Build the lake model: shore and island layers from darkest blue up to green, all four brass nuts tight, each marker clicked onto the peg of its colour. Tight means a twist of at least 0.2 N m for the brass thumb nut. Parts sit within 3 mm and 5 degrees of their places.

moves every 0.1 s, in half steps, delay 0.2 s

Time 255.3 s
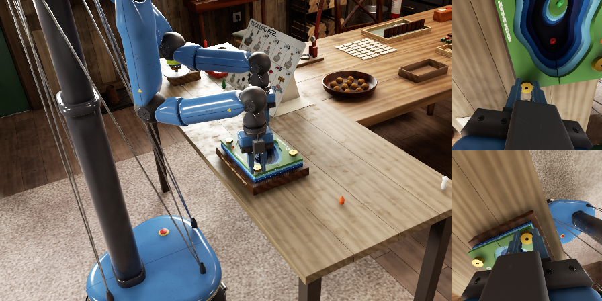C533 R508691513500600501400500502025e432643537 L515691576500600500401500514023e443623609

R498500499499612502500 L502500501501608498500
R498500499499610502500 L502500501501608498500
R498500499500610500500 L502500501501610498500
R498500499500610500500 L502500501501610498500
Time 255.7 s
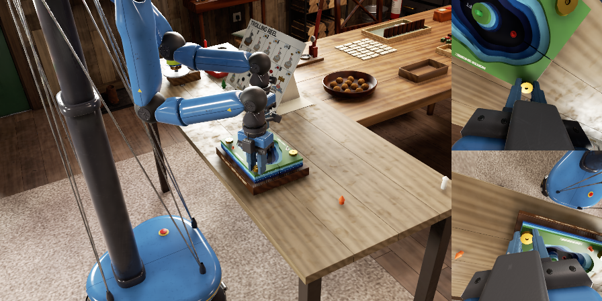C533 R508691513500600500443500582025e432643537 L515691576500600500453500588023e443623609

R498500499499602502514 L502500501501602498515
R498500499499564502508 L502500501500562500510
L502500501500520500500
R498500499500504500500
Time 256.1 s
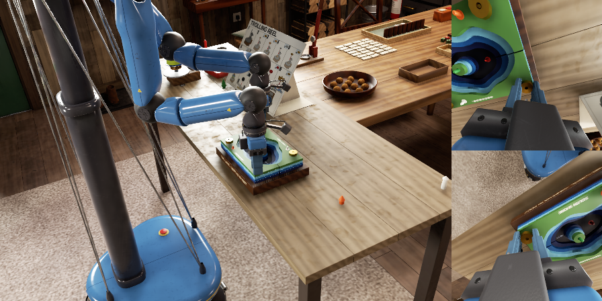C533 R508691513500600500505500600025e432643537 L515691576500600500517500599023e443623609

hold
hold
R500498500500492500500 L500500500501492498500
R500498500500454500500 L500500500500454500500
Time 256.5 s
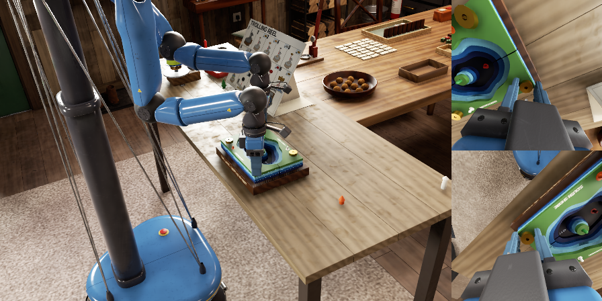C533 R507691513500600500510500600033e432643537 L516691576500600500521500598033e443623609

R500500500500412500500 L498500499498414499500
R500500500500394500500 L500498500498396499500
R500500500500392500500 L499500502500390500500
R500500500500392500500 L499500502500390500500
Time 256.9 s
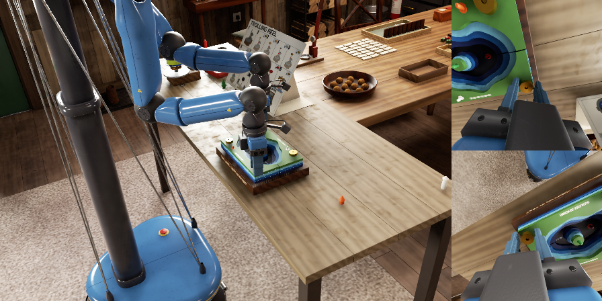C533 R507691513500600500465500594033e432643537 L516691576501600500476500597033e443623609

R500500500500390500500 L498500499500392500500
R500498500500390500500 L500500500500392500500
R500498500500392500500 L500498500500390500500
R500500500500392500500 L500498500500390500500
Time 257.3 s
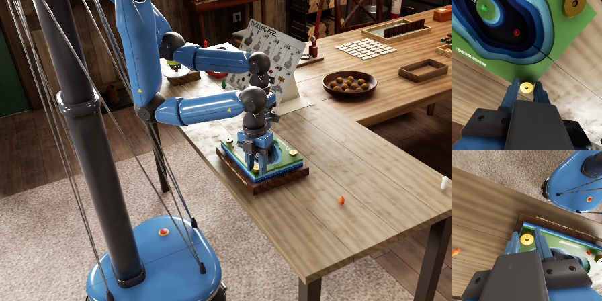C533 R508691513500600500407500537033e432643537 L516691576501600500412500548033e443623609

R500500500500390500500 L500500500498392499500
R500500500502390501500 L500500500498392499500
R500500500502392501500 L500500500500390500500
R500500500500392500500 L500500500499390502500
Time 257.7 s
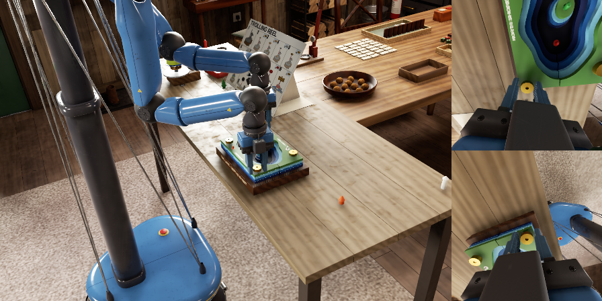C533 R508691513500600500410500456033e432643537 L516691576501600500406501467033e443623609

R500500500500392500500 L500500500500392500500
R500498500500390500500 L500498500500392500500
R500498500500390500500 L498498499498390499500
R497500501500392500500 L500498500498390499500
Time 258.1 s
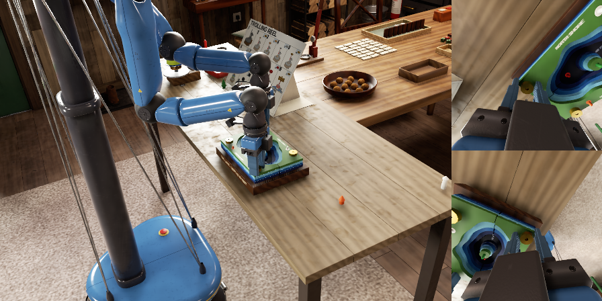C533 R508691513500600500483500402033e433643537 L516691576500600501472501404033e443623608

R497500501500392500500 L499500502500392500500
R500500500500390500500 L500500500500392500500
R500500500500390500500 L500500500498390499500
R500498500500392500500 L500500500498390499500
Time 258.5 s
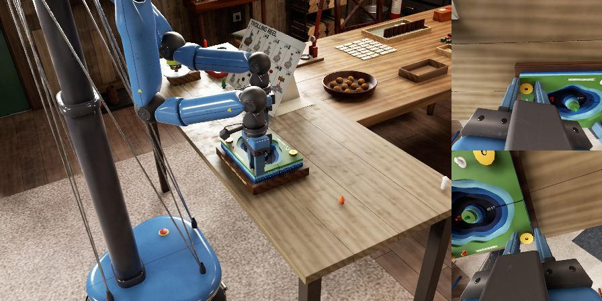C533 R507691513500600500553500415033e432643537 L516691576500600501543500410033e443623609

R500498500500392500500 L500500500500392500500
R500500500500390500500 L500500500500392500500
R500500500500390500500 L500498500498392499500
R500500500500392500500 L500498500498390499500
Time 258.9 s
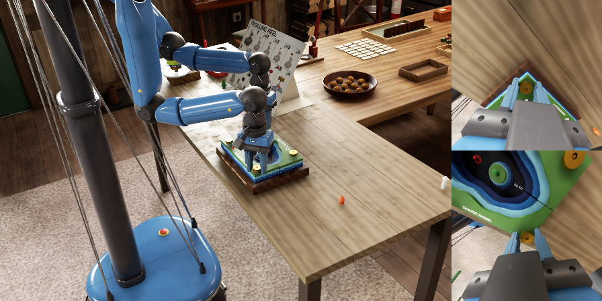C533 R508691513500600500600500493033e432643537 L516691576500600501598500482033e443623609

R500500500500392500500 L497500501500390500500
R500500500500392500500 L497500501500392500500
R500498500500398500500 L500500500500400500500
R500498500500436500500 L500500500500438500500
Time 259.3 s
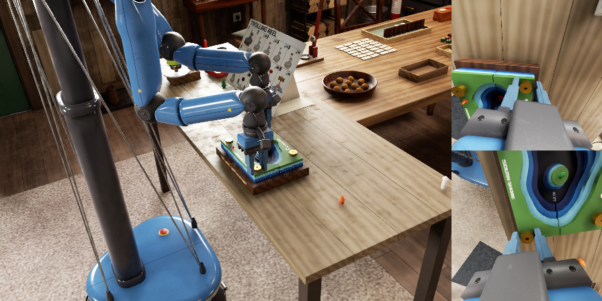C533 R508691513500600500579500561033e432643537 L516691576500600501585499552033e443623609

L500500500500478500500
hold
R500500500502500501467 L500498500498500499467
hold
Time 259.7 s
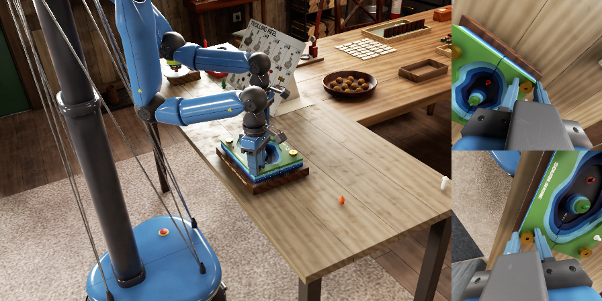C533 R508691513500600500550500587033e432643537 L516691576500600501559499581033e443623609

L500500500
hold
hold
hold
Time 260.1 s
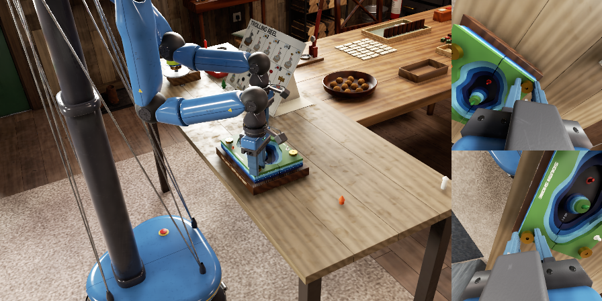C533 R508691513499600500550500587024e433643537 L515691576501600500559500581025e443623609

hold
hold
R498500499498548499500 L502500501502546501500
R498500499498594499500 L502500501502594501500
R498500499500608500500 L502500501501610498500
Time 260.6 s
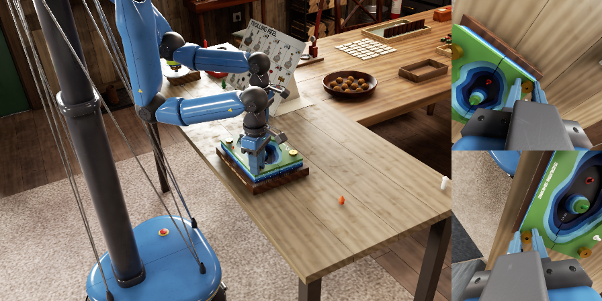C533 R508691513500600500562500578023e433643537 L515691576500600500570500572025e443623609

R497500501500610500500 L502500501501610498500
R497500501500610500500 L502500501500610500500
R500500500500610500500 L502500501500610500500
R500500500500610500500 L502500501500610500500
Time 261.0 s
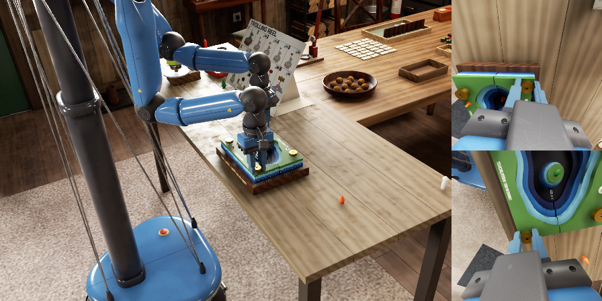C533 R508691513500600500598500518023e432643537 L515691576500600500600500507025e443623609

R500500500500610500500 L502500501500610500500
R500500500500610500500 L502500501501610498500
R500498500500608500500 L502500501501610498500
R500498500500608500500 L502500501500610500500
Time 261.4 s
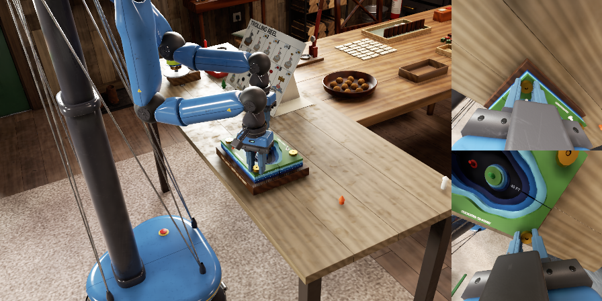C533 R507691513500600500579500438023e432643537 L515691576500600500572500431025e443623609

R500498500500610500500 L502500501500610500500
R501498498500610500500 L502500501501610498500
R501498498500608500500 L502500501501610498500
R501498498500608500500 L502500501501610498500
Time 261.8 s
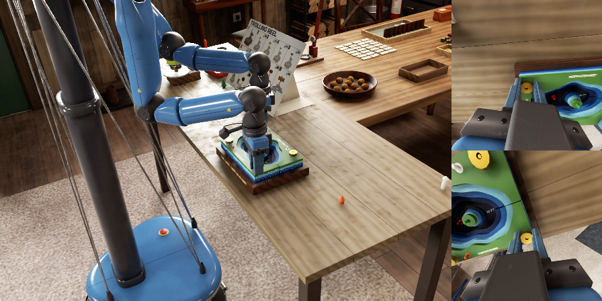C533 R507691513500600500507500400023e432643537 L515691576500600500497500400025e443623609

R501498498500610500500 L502500501503610499500
R501498498500610500500 L502500501503610499500
R501498498500608500500 L502498501501610498500
R499498497500610500500 L502498501501610498500
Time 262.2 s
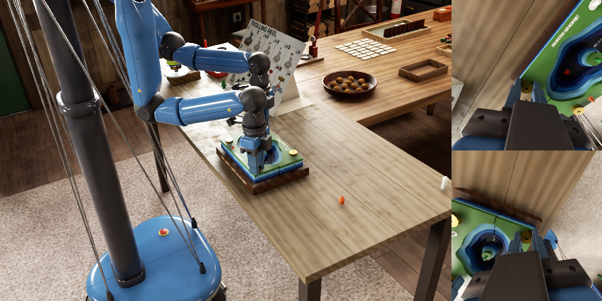C533 R507691513500600500424500435023e432643537 L515691576500600500417500444025e443623609

R499498497500610500500 L502498501501610498500
R499498497500610500500 L502498501501610498500
R499498497500610500500 L502498501501610498500
R499498497500608500500 L502498501501610498500
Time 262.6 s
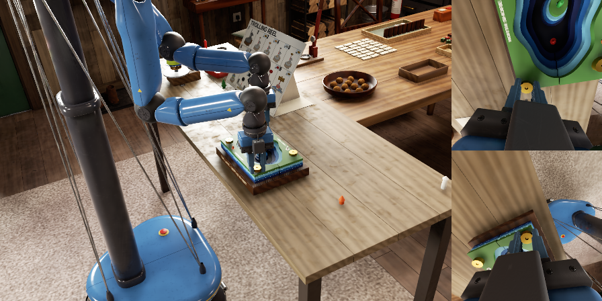C533 R508691513500600500400500503023e432643537 L515691576500600500401500514025e443623609

R499498497500608500500 L502498501501610498500
R499498497500610500500 L502498501501608498500
R498498496500610500500 L502498501501608498500
R497498498500610500500 L502498501501610498500
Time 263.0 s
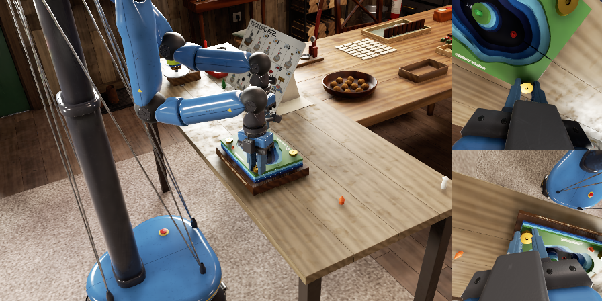C533 R508691513500600500444500583023e432643537 L515691576500600500453500588025e443623609

R497498498500602500514 L502498501501602498514
R497498498500562500510 L502498501501564498508
R498498499500522500500
hold
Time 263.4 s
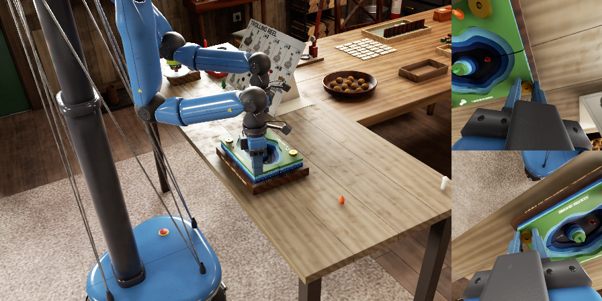C533 R508691513500600500506500600023e432643537 L515691576500600500517500599025e443623609

L500500500500500500500
hold
R498500499499492502500 L500498500500492500500
R500500500500452500500 L500498500500454500500
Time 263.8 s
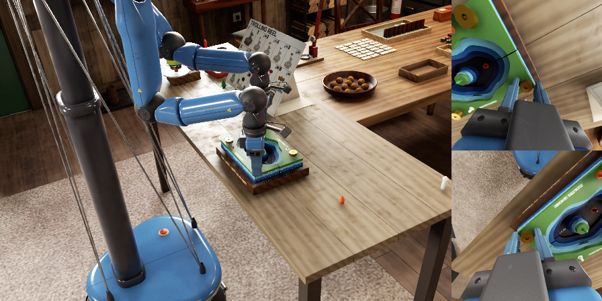C533 R508691513500600500511500599033e432643537 L516691576500600500521500598033e443623609

R500498500500412500500 L500500500500414500500
R499498502500394500500 L500500500500394500500
R499500502500390500500 L498498499500390500500
R500500500500392500500 L498498499500392500500
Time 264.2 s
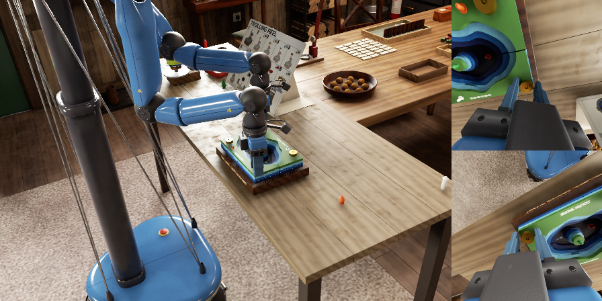C533 R508691513500600500456500590033e432643537 L516691576500600500466500594033e443623609

R500500500500392500500 L500500500500392500500
R500500500500390500500 L499500502500390500500
R500500500500390500500 L500500500500390500500
R500498500500392500500 L500500500500392500500
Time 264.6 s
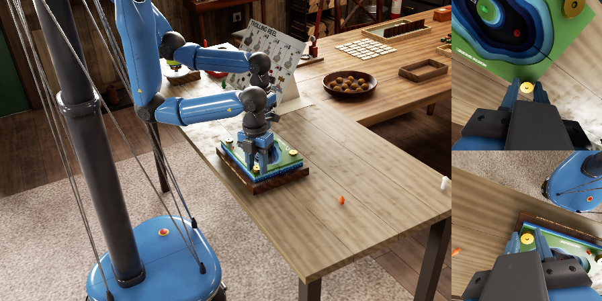C533 R508691513500600500407500537033e432643537 L516691576500600500412500547033e443623609

R500498500500392500500 L500500500500392500500
R500500500500390500500 L500500500500390500500
R500500500500390500500 L500498500500390500500
R500500500500392500500 L500498500500392500500
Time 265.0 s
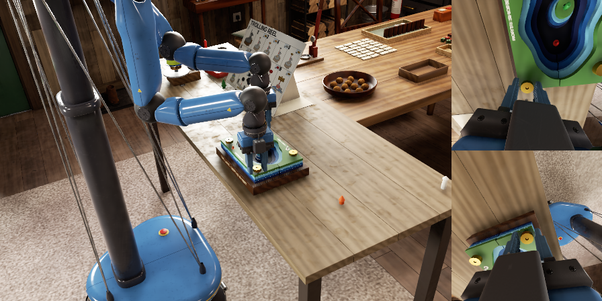C533 R508691513500600500410500456033e432643537 L516691576500600500406500466033e443623609

R498500499500392500500 L500500500500392500500
R498500499500390500500 L500500500500390500500
R500498500500392500500 L500498500498390499500
R500498500500392500500 L499498502498392499500
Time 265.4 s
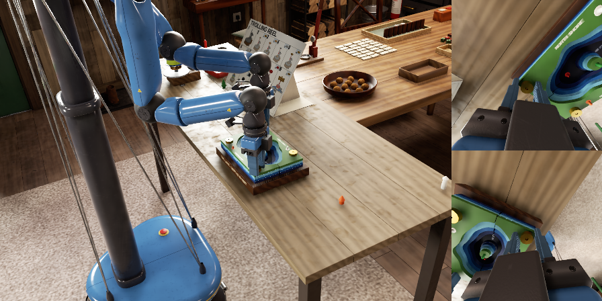C533 R508691513500600500473500404033e432643537 L516691576500600500462500407033e444623609

R500500500500390500500 L499500502500392500500
R499500502500390500500 L498500499500390500500
R500498500500392500500 L498500499500392500500
R500498500500392500500 L500500500500392500500
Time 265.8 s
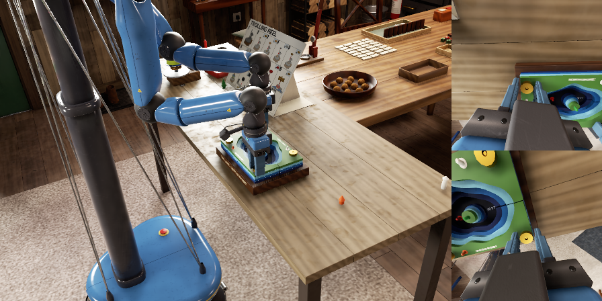C533 R508691513500600501553500415033e432643537 L516691576500600500543500410033e443623609

R500500500500390500500 L500500500500390500500
R500500500498390499500 L500500500498390499500
R500500500498392499500 L500500500498392499500
R499500502500392500500 L500498500500392500500
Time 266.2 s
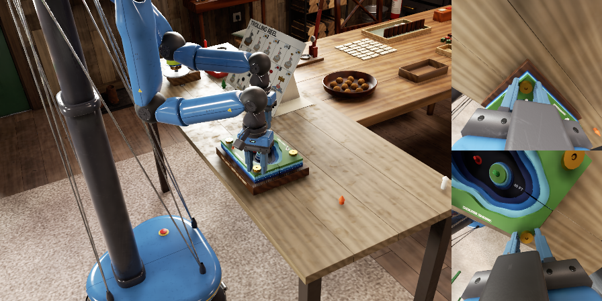C533 R508691513500600500598500483033e432643537 L516691576500600500596500472033e443623609

R499500502500392500500 L500498500500390500500
R500498500500390500500 L500500500500390500500
R500498500500398500500 L500500500500400500500
R500500500500438500500 L500500500500438500500
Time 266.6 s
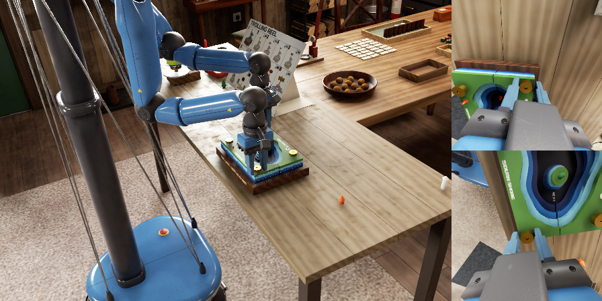C533 R508691513500600500579500561033e432643537 L516691576500600500585500552033e443623609

R498500499500480500500 L500500500500478500500
L500498500
R500500500500500500467 L500498500498502499467
hold
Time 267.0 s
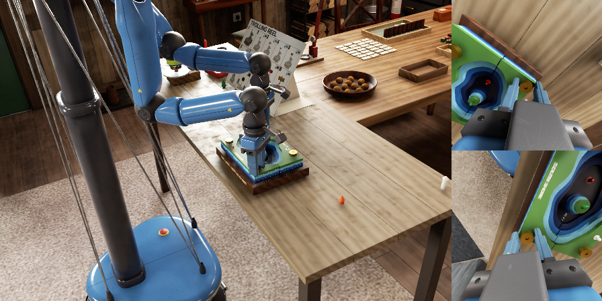C533 R508691513500600500550500586033e432643537 L516691576500600500559500581033e444623609

L499500502500500500500
hold
hold
hold
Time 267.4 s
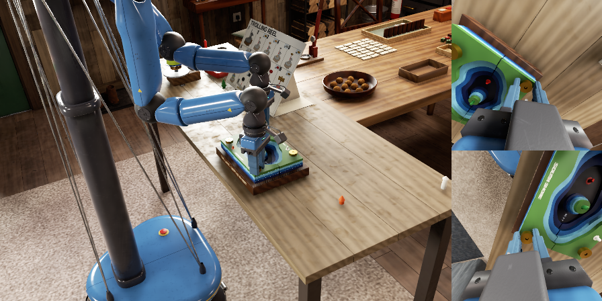C533 R508691513500600500550500587025e432643537 L515691576500600500559500580023e443623609

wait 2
R498498499500544500500 L502500501501540498500
R498498499500586500500 L502500501501582498500
R498498499500600500500 L502500501501594498500
R498498499500600500500 L502500501501596498500
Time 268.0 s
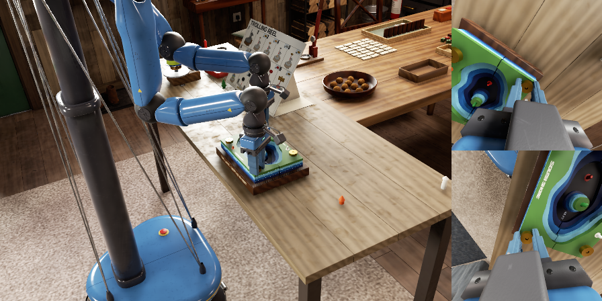C533 R508691513500600500568500573025e432643537 L515691576500600500575500566023e443623609

R498498499500602500500 L502500501501596498500
R498498499500602500500 L502500501501596498500
R500498500500602500500 L502500501501596498500
R500498500500602500500 L502500501501596498500
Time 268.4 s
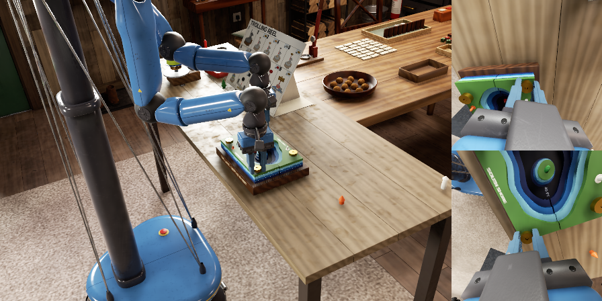C533 R508691513500600500600500496025e432643537 L515691576500600500600500491023e443623609

R498498499500600500500 L502500501501596498500
R498498499500600500500 L502500501501596498500
R498498499500600500500 L502498501501596498500
R498498499499600502500 L502498501501594498500
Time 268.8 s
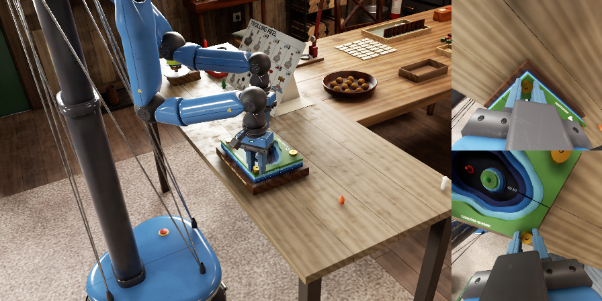C533 R508691513500600500575500434025e432643537 L515691576500600500574500433023e443623609

R498498499499600502500 L502498501501594498500
R498498499500600500500 L502498501501596498500
R500498500500600500500 L502498501501596498500
R499498497500602500500 L502498501501596498500
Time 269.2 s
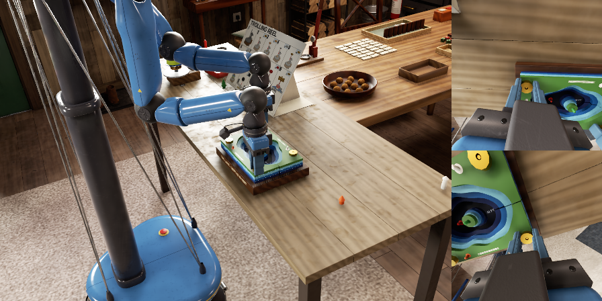C533 R508691513500600500499500400025e432643537 L515691576500600500502500400023e443623609

R499498497500600500500 L502498501501594498500
R499498497500600500500 L502498501501594498500
R499498497500600500500 L502498501501596498500
R499498497500602500500 L502498501501596498500
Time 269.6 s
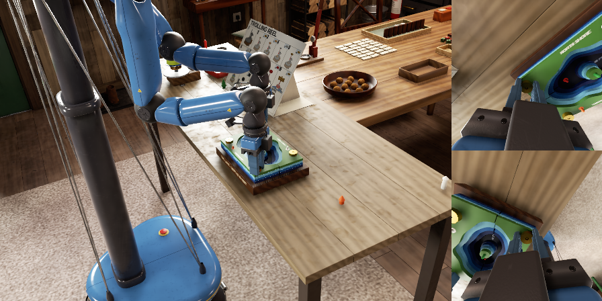C533 R508691513500600500437500422025e432643537 L515691576500600500442500418023e443623609

R498498499500602500500 L502498501500596500500
R498498499499600502500 L502498501500598500500
R499498502499600502500 L501498503501598498500
R499498502500596500500 L501498503501590498500
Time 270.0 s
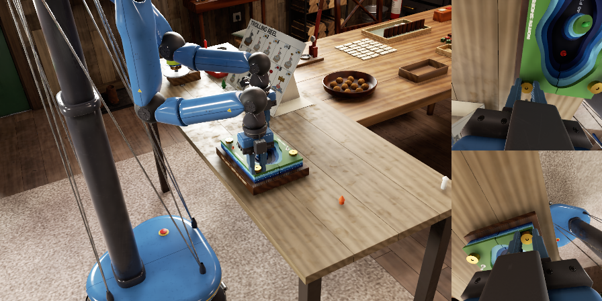C533 R508691513500600500401500488024e432643537 L515691575500600500403500477025e443623609

R500498500500560500500 L502500501500558500500
R500498500500522500500
hold
L500500500501500498500
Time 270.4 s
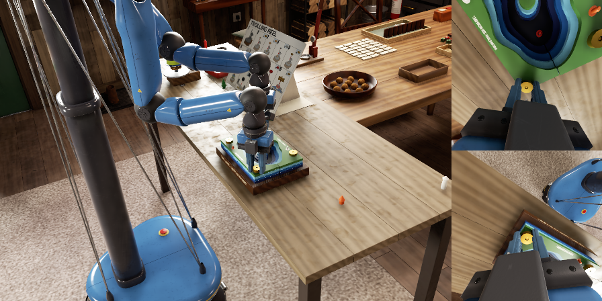C533 R508691513500600500409500541025e432643537 L516691576500600500404500529023e443623609

hold
hold
hold
hold
R502496501
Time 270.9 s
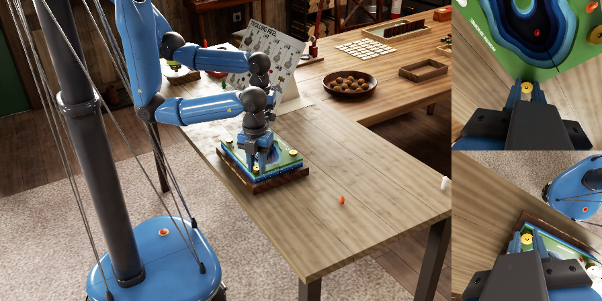C533 R508691513500600500409500541025e432643537 L516691576500600500404500529023e443623609

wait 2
R501496503500544500500 L500500500500542500500
R501496503500588500500 L500500500500586500500
R500496500500604500500 L500500500500604500500
R500498500500596500500 L500500500500598500500
R500498500500558500500 L500498500500562500500
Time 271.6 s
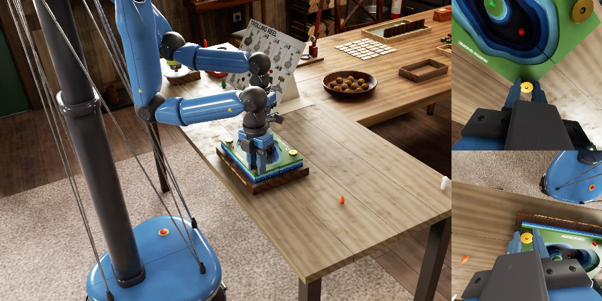C533 R508691513500600500450500587025e432643537 L516691576500600500438500578025e443623609

R498498499500520500500
hold
hold
hold
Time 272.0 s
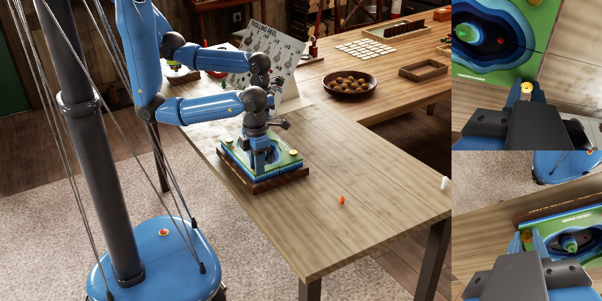C533 R508691513500600501464499593025e432643537 L516691576500600500453500588023e443623609

R498498499500502500515 L500498500500500500514
R498498499500502500509 L500498500500500500509
hold
hold
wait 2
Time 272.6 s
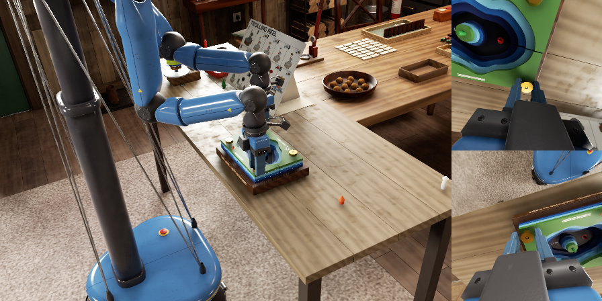C533 R508691513500600501465499594034e432643537 L516691576500600500453500588032e443623609

R499492502 L499492502
R499478502 L499478502
R508468496497500501500 L493470507
R524468490 L486470520500498500500
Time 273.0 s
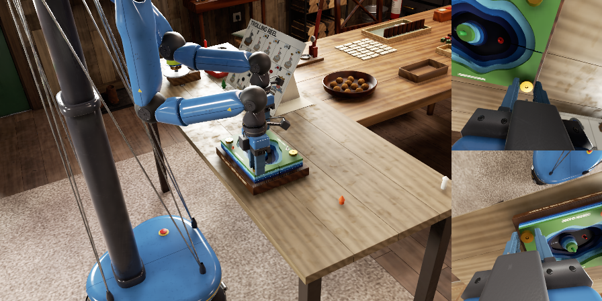C533 R508689513500600501465499594034e433643537 L516690576500600500453500588032e443623609

R546480483500498500500 L475480539500494500500
R571494471502494501500 L465492558500492500500
R587506463500494500500 L463504560500492500500
R592512462500494500500 L472508544502492501500
